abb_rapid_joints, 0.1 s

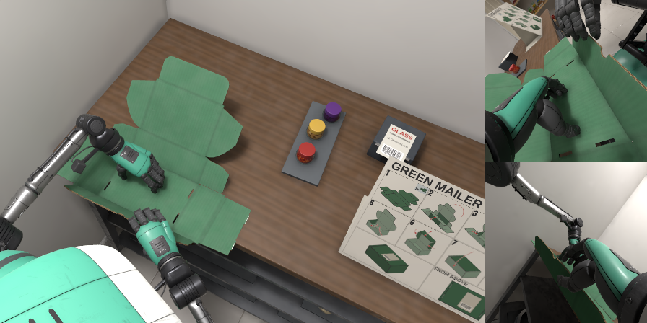R joints 12 15 -57 113 15 -20 0, 342 196 70, 34 63 -70, 36 60 71, 31, tips 15 24 124, 21 70 125, 4 70 125, -13 70 122, -28 72 109. L joints 28 44 -15 85 83 -88 -75, 471 288 16, 2 -1 -100, -10 100 -1, 79, tips 15 1 124, 21 -92 125, 4 -93 125, -13 -94 121, -27 -92 108. Torso joints 270. Base. Camera 39 -180 1124, 48 19 -85, 45 -89 5
T_ROB_R: MoveAbsJ [11.6,15.5,-56.6,113.1,15.0,-20.5,-0.2], vmax, fine, tool0;
T_ROB_R: g_MoveTo 31.2;
T_ROB_R: Set_thumb [14.7,23.9,124.4];
T_ROB_R: Set_index [21.0,70.0,125.3];
T_ROB_R: Set_middle [4.0,70.1,125.4];
T_ROB_R: Set_ring [-12.5,70.3,122.0];
T_ROB_R: Set_little [-27.8,72.2,109.4];
T_ROB_L: MoveAbsJ [28.1,44.0,-15.4,85.2,83.1,-87.9,-75.1], vmax, fine, tool0;
T_ROB_L: g_MoveTo 78.6;
T_ROB_L: Set_thumb [15.1,0.9,123.9];
T_ROB_L: Set_index [21.1,-92.2,125.4];
T_ROB_L: Set_middle [3.8,-93.0,124.7];
T_ROB_L: Set_ring [-12.6,-93.5,121.4];
T_ROB_L: Set_little [-27.0,-92.4,108.0];
Set_torso [270.4];
Set_base [0.0,0.0,0.0];

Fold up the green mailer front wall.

T_ROB_R: MoveAbsJ [6.4,15.6,-52.5,114.4,26.1,-18.9,-13.8], vmax, fine, tool0;
T_ROB_R: g_MoveTo 31.7;
T_ROB_R: Set_thumb [14.8,23.8,124.4];
T_ROB_R: Set_index [20.9,70.4,125.3];
T_ROB_R: Set_middle [3.9,69.8,125.4];
T_ROB_R: Set_little [-27.7,72.4,109.3];
T_ROB_L: MoveAbsJ [28.0,43.6,-15.9,83.9,82.6,-87.6,-76.0], vmax, fine, tool0;
T_ROB_L: g_MoveTo 77.2;
T_ROB_L: Set_thumb [15.1,-0.4,124.1];
T_ROB_L: Set_index [21.1,-93.2,125.4];
T_ROB_L: Set_middle [4.1,-92.2,124.8];
T_ROB_L: Set_ring [-12.7,-93.3,121.4];
T_ROB_L: Set_little [-28.1,-94.7,106.8];
Set_torso [269.5];
Set_base [0.0,0.1,0.0];
